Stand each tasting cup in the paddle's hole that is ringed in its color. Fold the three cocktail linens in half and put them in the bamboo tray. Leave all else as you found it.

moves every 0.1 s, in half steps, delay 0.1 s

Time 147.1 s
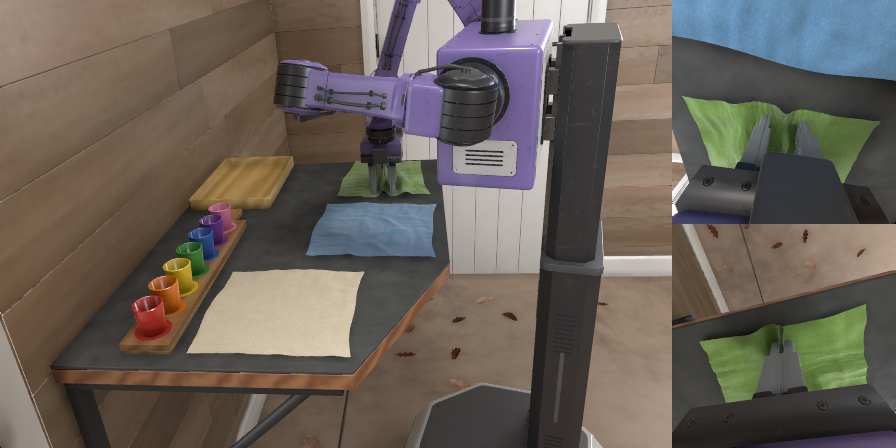C525 R522633624499600501599501483002e554500621 L517633579499600501401499517035e480551509

hold
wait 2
L498508500500500500493
hold
hold
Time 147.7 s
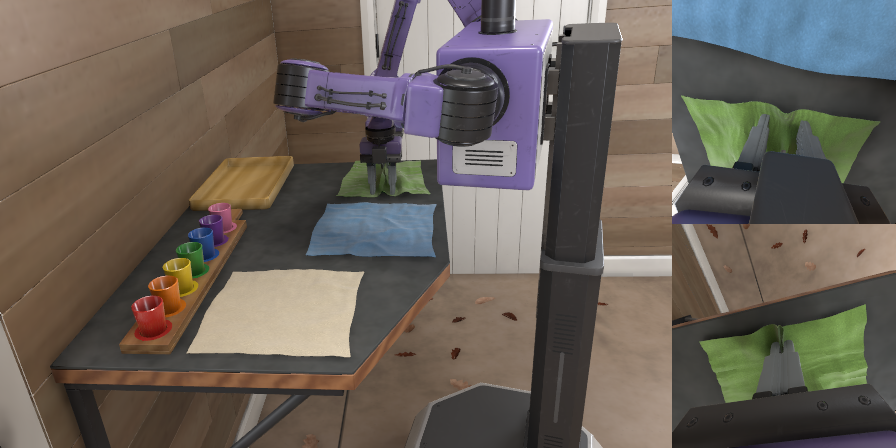C525 R522633624500600501599500483002e554500621 L517633579499600500401499517037e480551509

L498508500500500502493
hold
L498508500500500502493
hold
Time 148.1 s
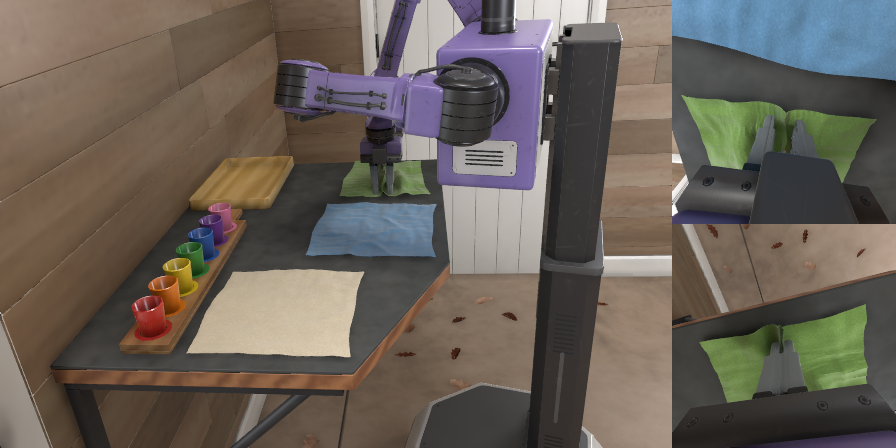C525 R522633624500600501599501483002e554500621 L517633579499600500401499517025e480551509

L496508500500500500493
hold
L496508500500500500495
hold
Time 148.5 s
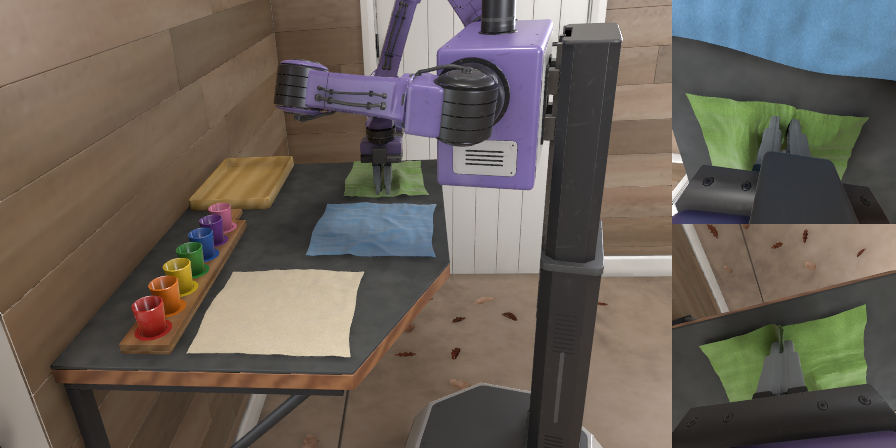C525 R522633624499600501599501483002e554500621 L517633579499600500401499517013e480551509

L496508500500500502497
hold
L496510498500502502497
hold
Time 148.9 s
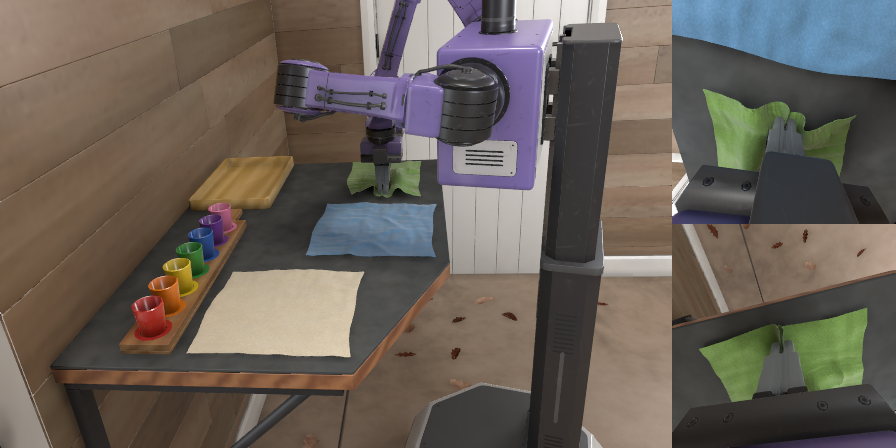C525 R522633624499600501599501483002e554500621 L517633579499600501401499517003e480551509

L496510498498500500500
L496510500498500500504
hold
hold
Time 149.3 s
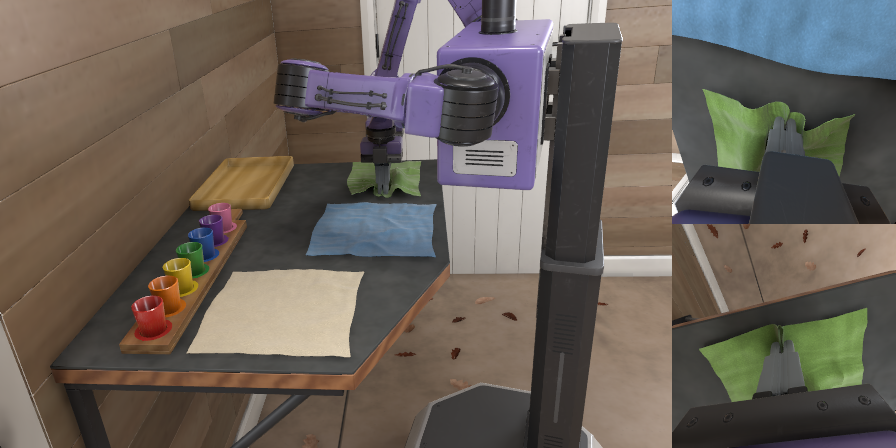C525 R522633624499600501599501483002e554500621 L517633579499600500401499517002e480551509

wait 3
Re503504510
Re513508527
Re523514544
Re532518555
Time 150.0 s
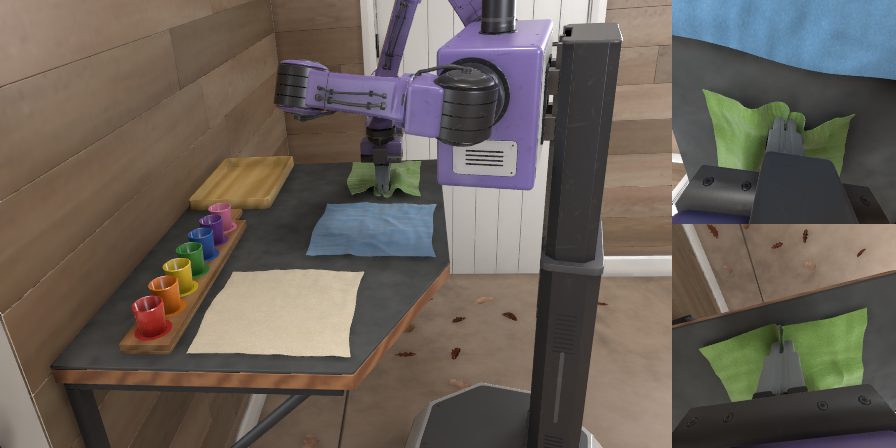C525 R522633624500600501599501483002e555501622 L517633579499600500401499517002e480551509

Re536524563
Re543532570
Re548542574
R498504502e554552579
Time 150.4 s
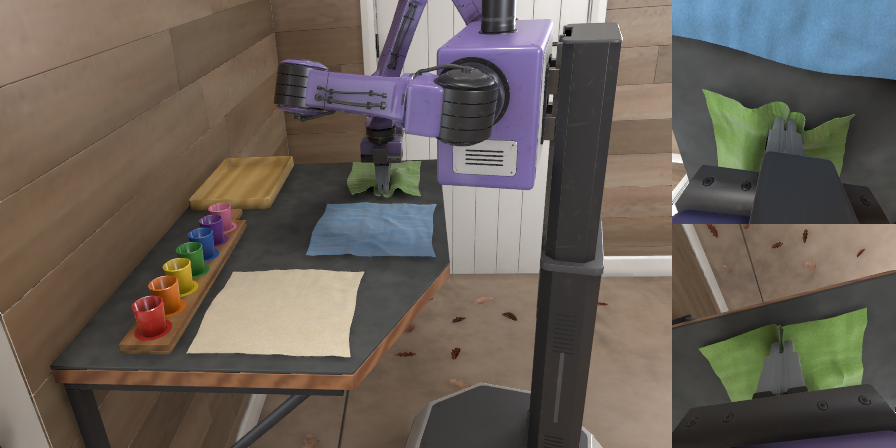C525 R522633624500600500599500483002e561504633 L517633579499600500401499517002e480551509

Re558562581
Re562572578
Re564582574
Re563590568
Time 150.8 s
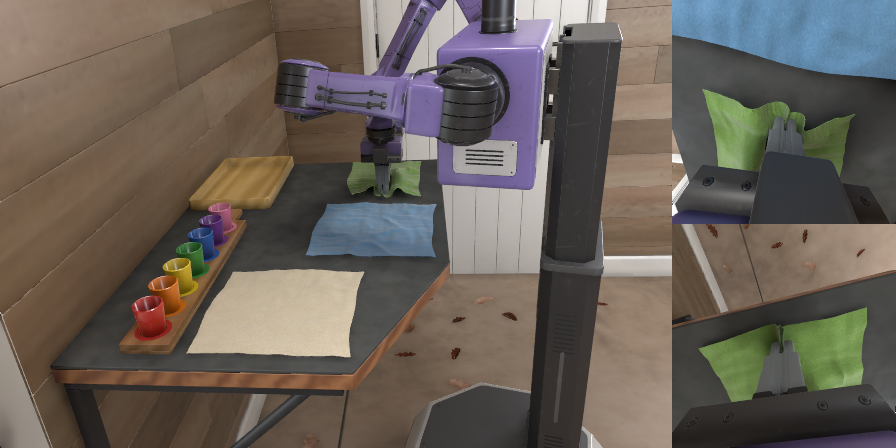C525 R522633624500600500599500483002e571514646 L517633579499600500401499517002e480551509

Re561598562
R498504502e558600553
Re555600543
Re547596531
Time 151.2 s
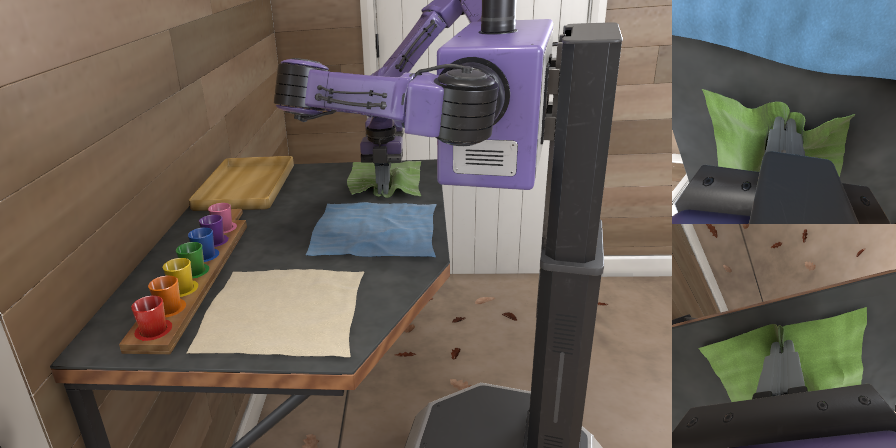C525 R522633624500600500599500483002e582529657 L517633579499600500401499517002e480551509

Re538588522
Re532576515 L496508498
R498496504 L496500498
R500486504 L496490498
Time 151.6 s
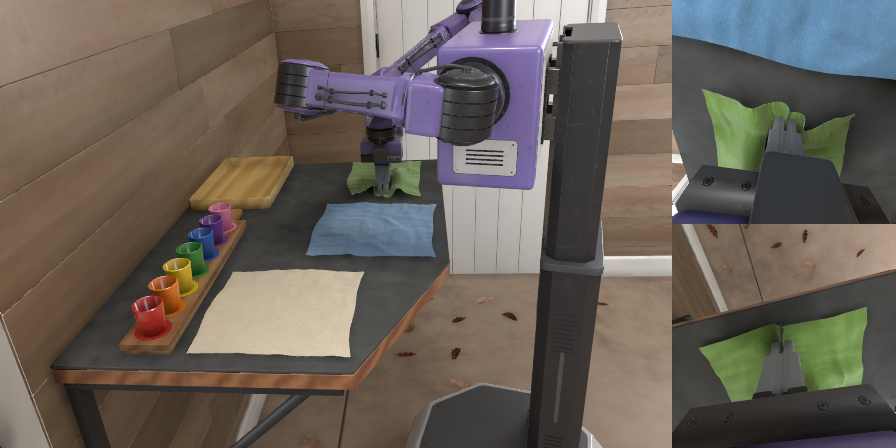C525 R522633624500600501599500483002e589545662 L517633579499600500401499517002e480551509

R498470502500498500500 L496474498500498500500
R500454502 L500458498
R500446500500496500500 L500448498498496500500
R502444500 L502446498
